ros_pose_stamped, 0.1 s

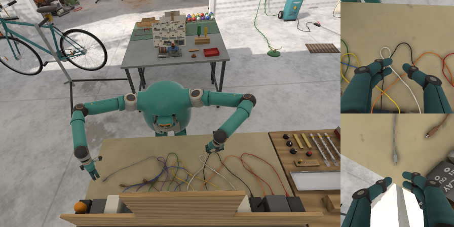R 497 -450 968, 12 -5 -99, 77 64 5, 22, tips 0 -20 145, 12 19 146, -12 19 146. L 371 310 994, -22 -5 -98, -1 100 -5, 22, tips 0 20 146, 12 -18 147, -12 -19 146. Base. Camera 977 144 2038, -67 -8 -74, -1 100 -10
right_pose: {position: {x: 0.4966, y: -0.4495, z: 0.9676}, orientation: {x: 0.427, y: 0.902, z: 0.000, w: 0.064}}
right_gripper: {position: 0.0218}
right_thumb: {thumb_x: 0.0000, thumb_y: -0.0200, thumb_z: 0.1453}
right_index: {index_x: 0.0115, index_y: 0.0189, index_z: 0.1464}
right_middle: {middle_x: -0.0115, middle_y: 0.0190, middle_z: 0.1465}
left_pose: {position: {x: 0.3706, y: 0.3104, z: 0.9942}, orientation: {x: 0.001, y: -0.994, z: 0.024, w: 0.109}}
left_gripper: {position: 0.0216}
left_thumb: {thumb_x: 0.0000, thumb_y: 0.0201, thumb_z: 0.1458}
left_index: {index_x: 0.0115, index_y: -0.0183, index_z: 0.1467}
left_middle: {middle_x: -0.0115, middle_y: -0.0187, middle_z: 0.1465}
base: {forward: 0.0000, left: 0.0000, turn_left: 0.000}

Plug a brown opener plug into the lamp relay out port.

right_pose: {position: {x: 0.5044, y: -0.4018, z: 0.9626}, orientation: {x: 0.552, y: 0.832, z: -0.009, w: 0.063}}
right_thumb: {thumb_x: 0.0000, thumb_y: -0.0195, thumb_z: 0.1452}
right_index: {index_x: 0.0115, index_y: 0.0186, index_z: 0.1468}
right_middle: {middle_x: -0.0115, middle_y: 0.0183, middle_z: 0.1464}
left_pose: {position: {x: 0.3706, y: 0.3101, z: 0.9944}, orientation: {x: 0.001, y: -0.994, z: 0.025, w: 0.109}}
left_thumb: {thumb_x: 0.0000, thumb_y: 0.0202, thumb_z: 0.1458}
left_index: {index_x: 0.0115, index_y: -0.0185, index_z: 0.1467}
left_middle: {middle_x: -0.0115, middle_y: -0.0182, middle_z: 0.1466}
base: {forward: 0.0000, left: 0.0001, turn_left: 0.000}
